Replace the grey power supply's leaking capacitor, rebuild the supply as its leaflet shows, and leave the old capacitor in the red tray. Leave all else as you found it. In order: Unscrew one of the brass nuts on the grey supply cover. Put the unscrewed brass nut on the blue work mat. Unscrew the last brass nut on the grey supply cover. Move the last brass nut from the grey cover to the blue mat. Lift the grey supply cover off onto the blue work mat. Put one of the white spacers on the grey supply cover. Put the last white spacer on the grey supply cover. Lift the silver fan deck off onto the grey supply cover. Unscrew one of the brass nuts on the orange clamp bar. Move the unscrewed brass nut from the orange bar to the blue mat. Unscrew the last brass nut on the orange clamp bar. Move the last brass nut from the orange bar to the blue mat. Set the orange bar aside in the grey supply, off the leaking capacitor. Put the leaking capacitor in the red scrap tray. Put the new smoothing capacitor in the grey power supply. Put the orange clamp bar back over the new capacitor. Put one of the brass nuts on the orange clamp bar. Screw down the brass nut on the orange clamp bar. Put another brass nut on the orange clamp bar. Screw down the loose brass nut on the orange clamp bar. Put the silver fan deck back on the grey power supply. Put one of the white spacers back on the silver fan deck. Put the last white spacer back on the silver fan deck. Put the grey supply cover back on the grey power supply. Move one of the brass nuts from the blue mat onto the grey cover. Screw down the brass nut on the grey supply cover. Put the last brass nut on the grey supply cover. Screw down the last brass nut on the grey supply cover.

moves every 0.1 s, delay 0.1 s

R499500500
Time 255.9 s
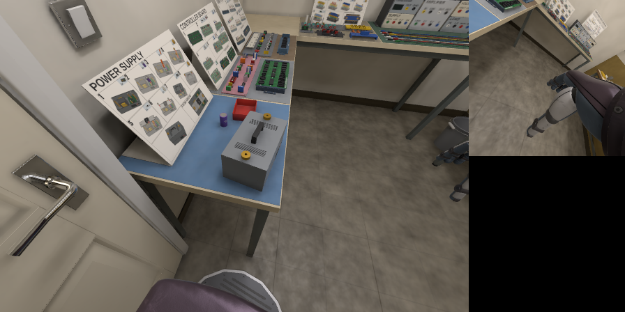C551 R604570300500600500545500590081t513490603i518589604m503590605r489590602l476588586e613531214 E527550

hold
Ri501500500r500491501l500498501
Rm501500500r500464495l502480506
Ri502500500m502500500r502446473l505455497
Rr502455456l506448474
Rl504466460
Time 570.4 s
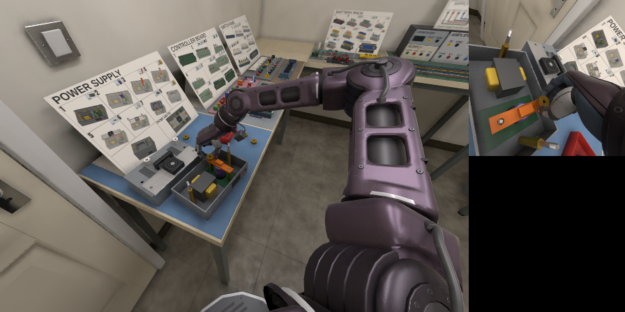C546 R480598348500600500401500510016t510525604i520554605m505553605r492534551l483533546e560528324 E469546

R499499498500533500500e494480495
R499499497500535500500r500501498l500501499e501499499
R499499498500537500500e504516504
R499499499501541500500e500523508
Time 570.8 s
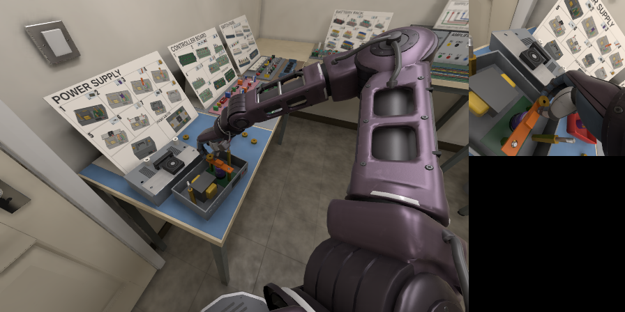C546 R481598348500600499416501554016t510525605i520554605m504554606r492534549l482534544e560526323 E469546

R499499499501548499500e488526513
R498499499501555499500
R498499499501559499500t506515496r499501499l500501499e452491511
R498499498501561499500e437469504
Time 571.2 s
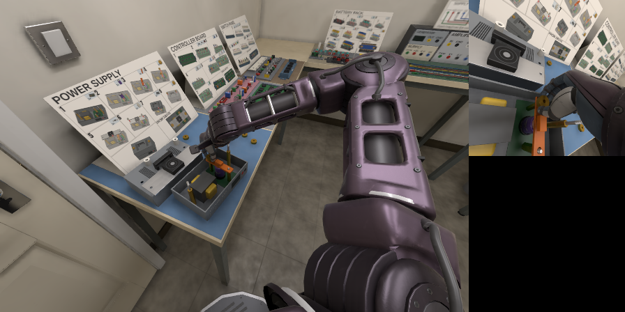C546 R480598348500600498468501595016t510525605i520554605m504554606r492534548l482534544e550531328 E469546

R498499499501561499500e428458494
R498499499501561498500e425459486
R499499499501561498500e427466480
R499499500501557499500i498491498r500501500e436477478
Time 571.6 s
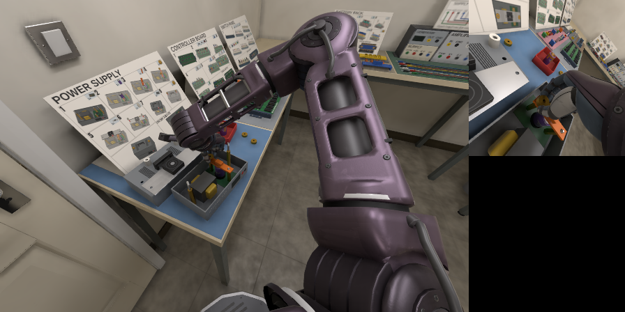C546 R481598348500600499547501588016t512525605i520555605m504554605r491535547l482535543e523515324 E469546

R499498500501538499500
R498498500500517499500e482496493
R499499500
hold
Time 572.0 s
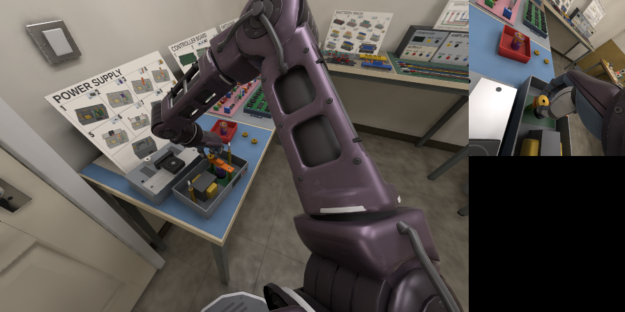C546 R481598348500600500580500559016t513525605i520555606m504553605r491536547l482535543e514512320 E469546

hold
R499499499500497500500t501508498i499496499m500497499
R499498499500492500500t500499500i500499500m500499500
R499495500501472500500t500498500i500502500m500502500
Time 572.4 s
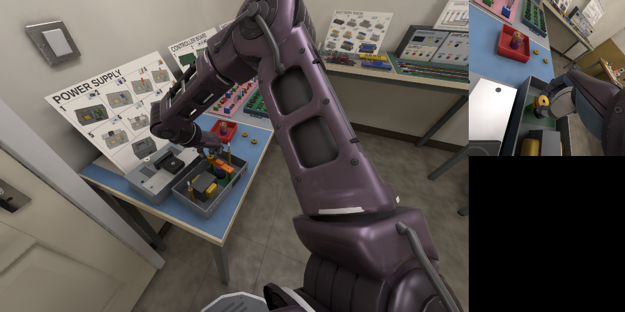C546 R481598348500600499579500561017t512525605i520555606m504553606r491536547l482535543e513512320 E469546

R499492500501451500500t500496500i500504500m500504500
R500493498500439500500t500496500i500505500m500504500e555500508
R500497497499437500500i500502500m500503500e575525519
R499500498500436501500r500500501l500498502e586546520
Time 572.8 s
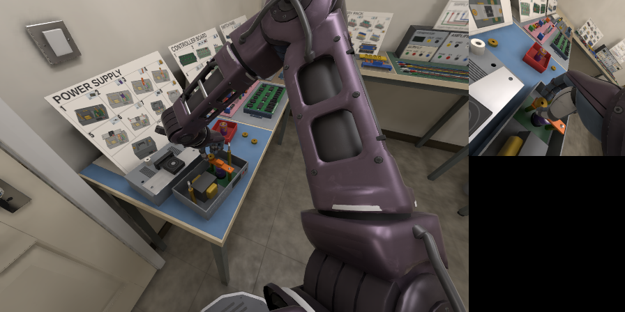C546 R481595348500600499526500597026t512520605i520559606m504557606r491536547l482535543e533513323 E469546

R500500500500436501500t500500499m501500499r500498505l500499502e585560513
R500499500501437501500r500499504l501498505e574557502
R501499500501440500500l500499503
R501499499501445500500t500501500r500498503
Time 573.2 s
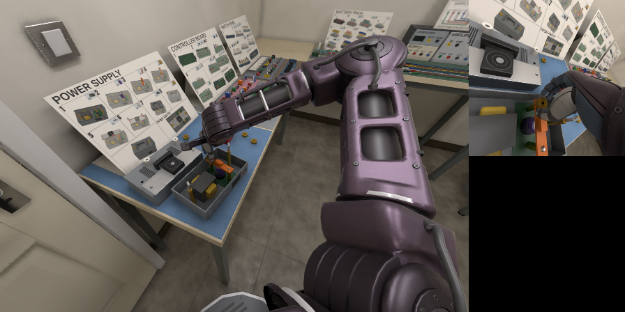C546 R480596348501600499443501582026t512520604i520559606m505558605r491534551l482533546e560532325 E469546

R500499500500451501500r500498503l500500501
R499499501500455501500r500499503l501500501e511517499
R499500501500456501500l501500501e504527504
R500500500500454500500l500500501
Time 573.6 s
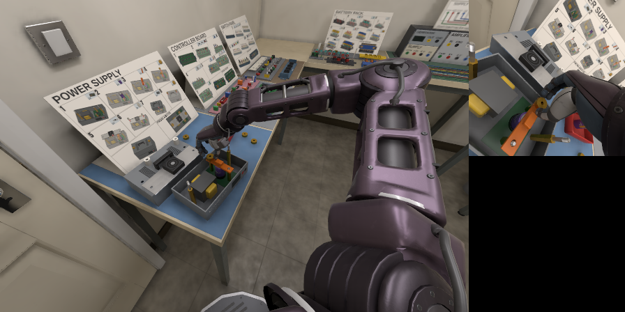C546 R480595348501600500404501529025t512521604i520559606m505558605r491533554l482533548e565538325 E469546

R500500499500452500500r500501501l500500501
R499501499500445500500l500500501
R498502498500443501500l500500501
R498502498500449501500
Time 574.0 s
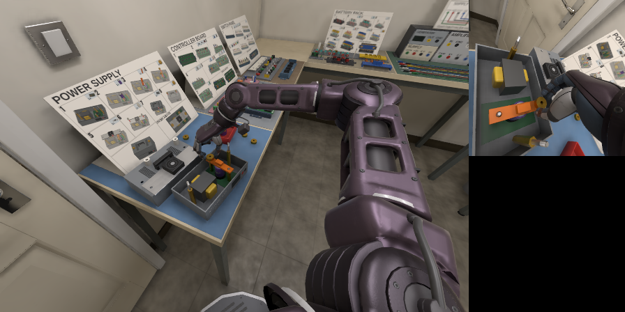C546 R481596348501600500408501462025t512521604i520559606m505558605r492534555l482533549e556545329 E469546

R499503498500460501500e467504510
R500504498500466500500l501500501e468493507
R500504499500471500500e470484504
R500501499501483500500e482487502
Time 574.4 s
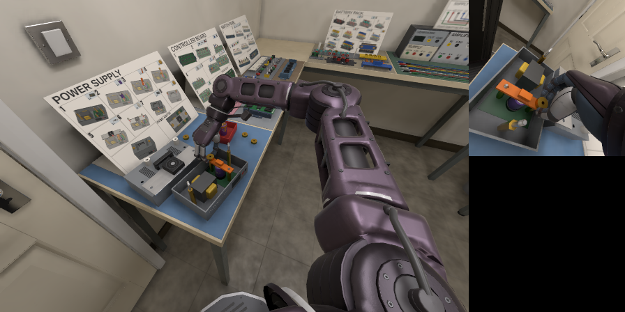C546 R480597348500600499441499419025t512521604i520559606m505558605r492534556l482533550e544544332 E469546

hold
hold
R500500499
Rt500504500i500495499m500497500
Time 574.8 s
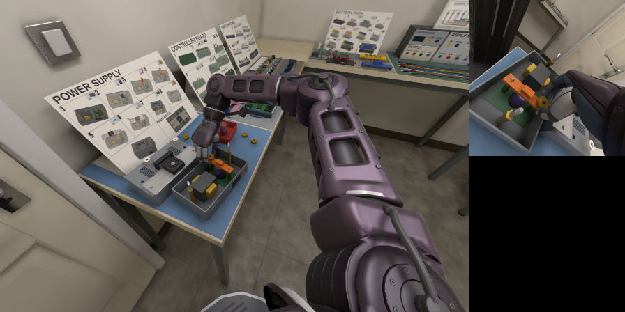C546 R481598348500600500450500414025t512521604i520559606m505558605r492534556l482533550e542542332 E469546

Rt500505500i500493499m500496500
R499500499500501500500t500505500i500494500m500496500
R500499498500502500500t500499500i500496500m500496500
Rt500503499i500499500m500499500
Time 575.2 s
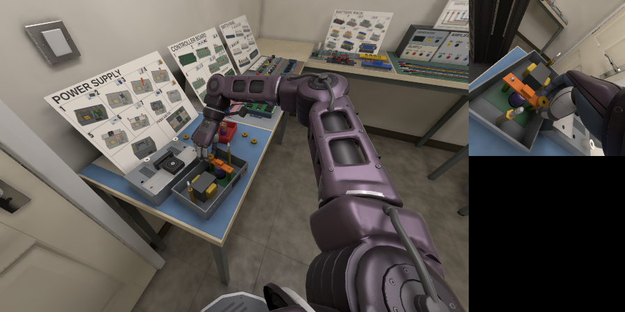C546 R480598348500600500449500414020t513522605i520554606m505555605r492534556l482533550e542542332 E469546

R500500499t501509498i500498499m500498499r500500499l500500499
R500500499500502499500t502516496i499496498m500496498r500500497l500500498
R499500499500511499500t502517496i499494498m500494498
R499499498500523500500i499493498m500494498l501500498
